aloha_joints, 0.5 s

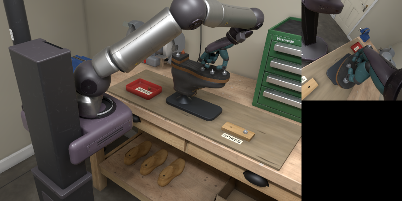R joints 50 53 46 63 -5 96 -123, 523 -169 230, 1 0 -100, -37 93 0, 14, tips 17 27 106, 17 68 108, 6 43 74, -10 41 66, -21 39 60. Torso joints 774. Base. Camera -453 -669 727, 66 55 -51, 65 -76 1
[0.877, 0.928, 0.802, 1.106, -0.082, 1.681, -2.146, 0.15, 0.017, 0.027, 0.106, 0.017, 0.068, 0.108, 0.006, 0.043, 0.074, -0.010, 0.041, 0.066, -0.021, 0.039, 0.060, 0.774, 0.000, 0.000, 0.000]

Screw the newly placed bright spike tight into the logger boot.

[0.703, 1.013, 0.831, 1.005, -0.446, 1.972, -2.736, 0.15, 0.017, 0.027, 0.107, 0.017, 0.068, 0.108, 0.006, 0.044, 0.074, -0.010, 0.041, 0.066, -0.021, 0.039, 0.059, 0.774, 0.000, 0.000, 0.000]
